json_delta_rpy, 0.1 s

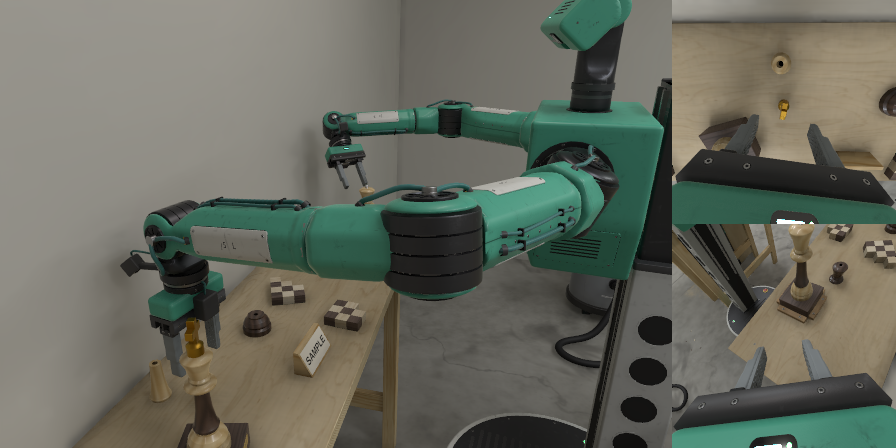R 636 -213 146, -53 47 -70, 67 74 0, 50. L 577 595 96, 0 0 -100, -6 -100 0, 68. Camera 105 1088 553, 39 -85 -36, -91 -41 -2

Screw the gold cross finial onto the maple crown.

{"left": {"position": {"x": 0.6, "y": -0.1, "z": -4.6}, "rotation": {"roll": 0.0, "pitch": 0.0, "yaw": 0.2}}}
